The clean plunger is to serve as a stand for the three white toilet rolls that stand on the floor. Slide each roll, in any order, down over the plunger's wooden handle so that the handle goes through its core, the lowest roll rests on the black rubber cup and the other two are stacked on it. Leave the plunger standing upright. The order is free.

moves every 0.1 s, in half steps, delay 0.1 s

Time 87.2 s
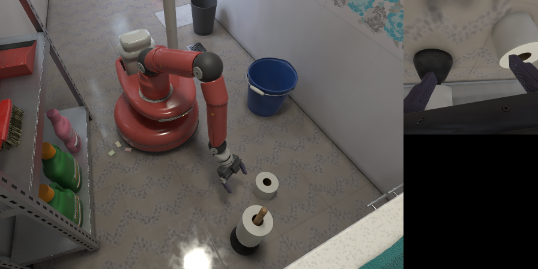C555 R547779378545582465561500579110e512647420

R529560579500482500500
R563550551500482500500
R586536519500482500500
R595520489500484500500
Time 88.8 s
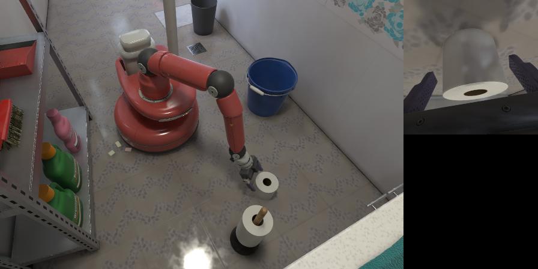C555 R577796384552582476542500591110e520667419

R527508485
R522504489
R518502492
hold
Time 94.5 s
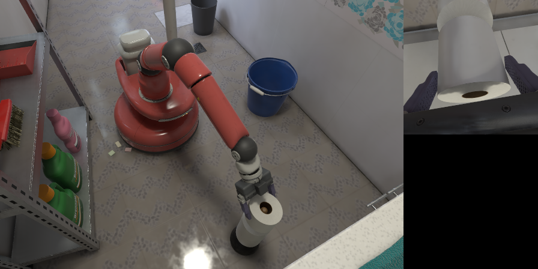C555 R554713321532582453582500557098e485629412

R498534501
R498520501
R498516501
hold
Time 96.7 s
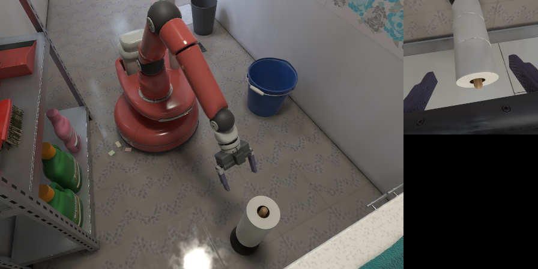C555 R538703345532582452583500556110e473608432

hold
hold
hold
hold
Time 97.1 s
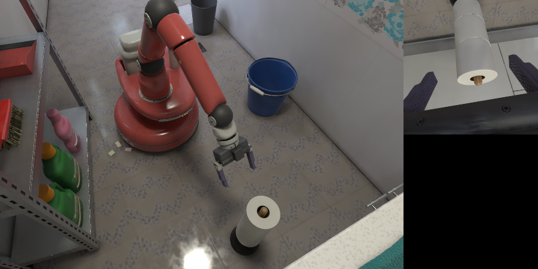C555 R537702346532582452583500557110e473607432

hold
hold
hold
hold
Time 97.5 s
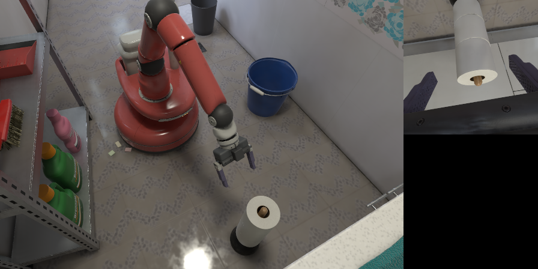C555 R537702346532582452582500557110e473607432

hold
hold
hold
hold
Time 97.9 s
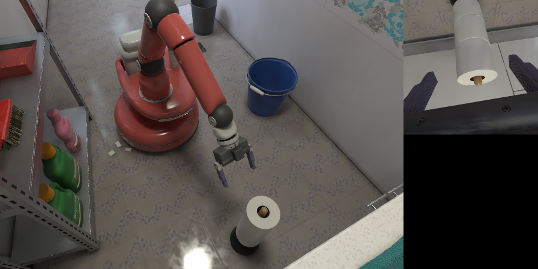C555 R537702346532582452582500557110e473607432

done
